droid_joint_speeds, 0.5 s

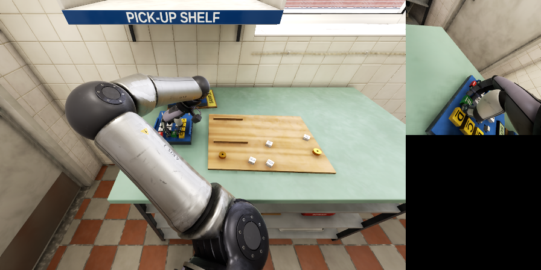R joints 126 2 -79 109 88 -91 -128, 352 -430 47, -1 0 -100, 93 37 -1, 16, tips 13 25 104, 20 53 105, 5 54 105, -9 36 47. Torso joints 583. Base. Head -67 45. Camera 82 -77 459, 28 -65 -70, -92 -39 0

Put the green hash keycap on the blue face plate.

[0.00, 0.00, 0.00, -0.01, 0.00, 0.00, 0.00, 0.74, -0.002, -0.027, 0.006, 0.003, 0.018, 0.005, 0.001, 0.014, 0.004, 0.000, -0.002, 0.000, 0.000, 0.000, 0.000, 0.000, 0.00, 0.00]
